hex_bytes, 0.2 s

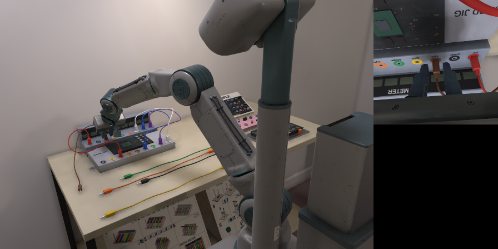R -346 494 1115, -34 78 52, -84 -1 -54, 22. Base. Camera 570, -2 39 92, 100 5 0

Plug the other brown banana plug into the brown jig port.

7DB85369C822964891CD2800800800
